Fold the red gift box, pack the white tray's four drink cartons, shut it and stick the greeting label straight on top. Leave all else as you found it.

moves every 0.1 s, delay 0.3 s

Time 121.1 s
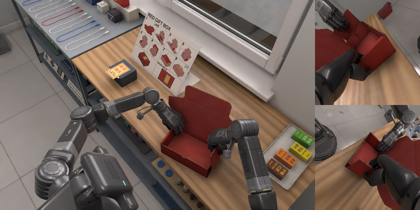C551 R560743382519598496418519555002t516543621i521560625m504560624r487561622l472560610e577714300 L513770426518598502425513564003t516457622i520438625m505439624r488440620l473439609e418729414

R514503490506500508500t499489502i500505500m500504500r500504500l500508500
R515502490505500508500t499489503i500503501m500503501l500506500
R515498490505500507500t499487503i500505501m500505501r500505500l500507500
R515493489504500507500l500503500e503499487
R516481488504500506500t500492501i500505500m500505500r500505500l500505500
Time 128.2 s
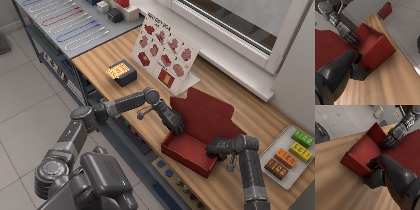C551 R560768391513599506414508551021t516531623i521568626m504567625r487564622l473564609e573725302 L513770426518598502425513565003t515457622i520438625m503439624r488440620l472440609e418729414

R501503499t501511497
R501505499t501513497i500490498
Rt501514496
Rt501515495i500489497m500495498r501497499
hold
Rt501517494i499488497
hold
R501503498501500503500t502519493i499487496m500494498
R502502498504500506500t502520493
R502502498505500508500t502521492i500486496
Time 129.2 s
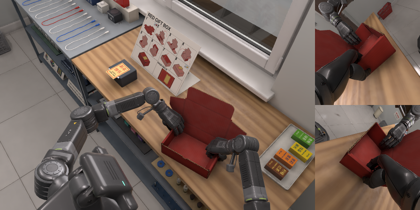C551 R559768391513599507414508551020t516532623i521567625m504566625r488563621l473563609e573725302 L513770426518598502425513564003t515457622i520438625m503439624r488440620l472440609e418729414

R502501498506500509500
R501500499506500509500t502522492i499485496m500493498r500496499
R501499499506500509500
Rt503522491i499484495m500492497r500496499l500499500
R498498500502500503500t503523491i500485495m500492497r500495499l500498500
